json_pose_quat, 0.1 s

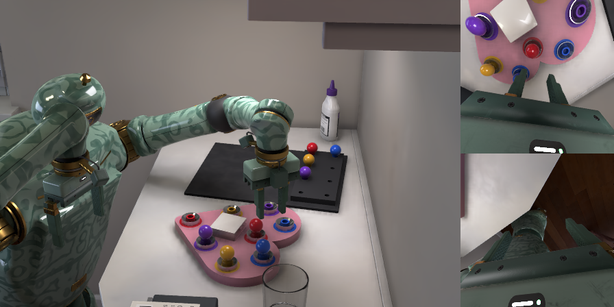R 369 -184 160, 0 0 -100, 0 -100 0, 110. L 650 103 112, 1 1 -100, 64 77 1, 41. Base. Camera 1093 -946 808, -41 80 -44, 89 46 -1
{"right": {"position": [0.369, -0.184, 0.160], "rotation": [0.000, -1.000, 0.000, 0.001], "gripper": 0.110}, "left": {"position": [0.650, 0.103, 0.112], "rotation": [0.003, 0.339, 0.941, 0.006], "gripper": 0.041}, "base": [0.000, 0.000, 0.000]}

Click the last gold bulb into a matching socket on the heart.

{"left": {"position": [0.641, 0.160, 0.110], "rotation": [-0.002, 0.359, 0.933, 0.005]}}
